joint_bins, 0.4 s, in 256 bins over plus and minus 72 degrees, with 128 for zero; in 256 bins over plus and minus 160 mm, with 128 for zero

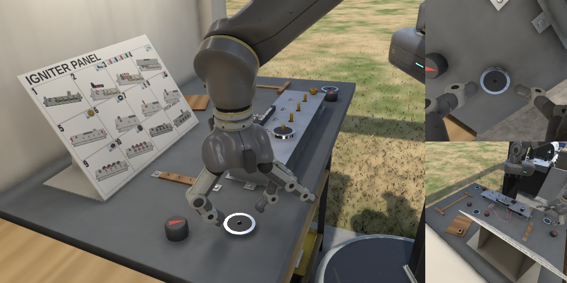R joints -68 60 -50 96 39 62 137, 541 311 35, -1 -1 -100, -93 -36 2, 58, tips 0 -41 166, 30 124 157, 0 40 167, -30 124 158. Torso joints 827. Base. Camera 538 795 428, 8 -89 -46, -100 -5 -8

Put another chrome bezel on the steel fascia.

129 131 130 127 131 126 128 97 128 128 128 128 128 128 128 128 128 128 128 128 128 128 128 128
